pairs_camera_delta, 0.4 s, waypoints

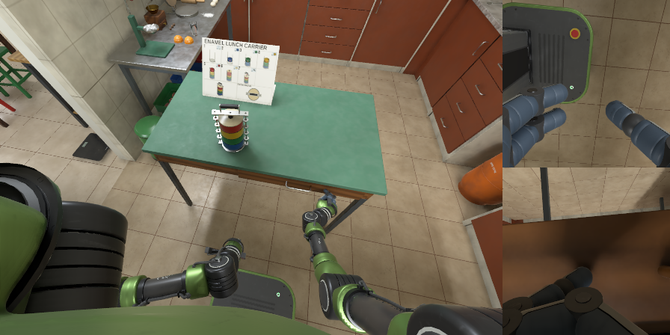R 360 116 1029, 20 -56 80, -98 -18 12, 0, tips 0 -4 144, 12 -33 60, -12 -33 60. L -58 326 746, 0 53 85, 21 -83 51, 32, tips 0 25 145, 12 -24 147, -12 -24 147. Base. Camera 1670, 0 -53 -85

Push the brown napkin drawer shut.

R: position x=+1 y=-14 z=+7 rotation rx=+0.3 ry=-0.2 rz=-0.2 thumb thumb_x=+0 thumb_y=+6 thumb_z=-1 index index_x=+0 index_y=+31 index_z=-34 middle middle_x=+0 middle_y=+32 middle_z=-35 | L: position x=+0 y=+0 z=+0 rotation rx=+0.7 ry=+0.3 rz=-0.1 grip=+1 thumb thumb_x=+0 thumb_y=+0 thumb_z=+0 index index_x=+0 index_y=-1 index_z=+0 middle middle_x=+0 middle_y=-1 middle_z=+0 | base forward=+1 left=+0 turn_left=+0.0
